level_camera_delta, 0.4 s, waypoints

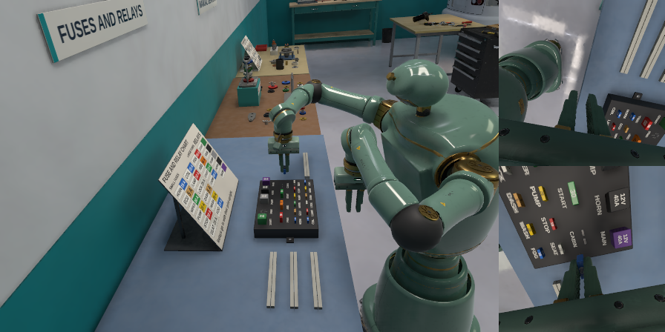R 79 665 1176, 1 100 1, -100 0 10, 8. L 245 612 834, -1 100 1, -100 -1 9, 15. Base. Camera 765, -4 48 88, 100 8 0

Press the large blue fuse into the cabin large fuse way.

R488520472499501501492 L501499500501500499500
